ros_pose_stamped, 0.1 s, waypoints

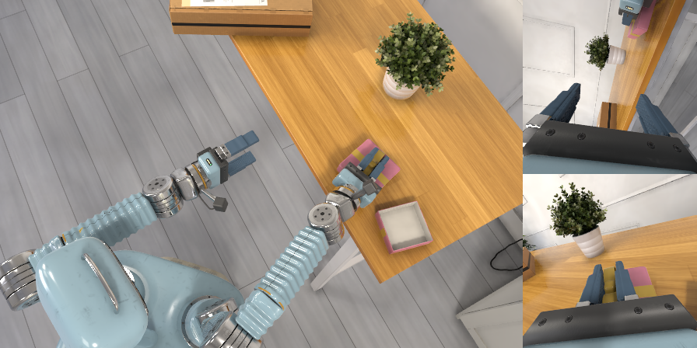R 513 -453 995, 92 -36 -12, -38 -91 -14, 21. L 424 -161 1037, 77 -64 -5, -4 3 -100, 94. Camera -18 -283 2031, 36 7 -93, 29 -96 4
right_pose: {position: {x: 0.5135, y: -0.4529, z: 0.9953}, orientation: {x: 0.724, y: -0.192, z: 0.658, w: 0.076}}
right_gripper: {position: 0.0215}
left_pose: {position: {x: 0.4239, y: -0.1608, z: 1.0372}, orientation: {x: -0.307, y: 0.655, z: -0.625, w: 0.294}}
left_gripper: {position: 0.0940}

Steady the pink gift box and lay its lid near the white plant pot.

right_pose: {position: {x: 0.5137, y: -0.4528, z: 0.9863}, orientation: {x: 0.725, y: -0.190, z: 0.658, w: 0.074}}
right_gripper: {position: 0.0004}
left_pose: {position: {x: 0.4237, y: -0.1612, z: 1.0374}, orientation: {x: -0.307, y: 0.655, z: -0.624, w: 0.295}}
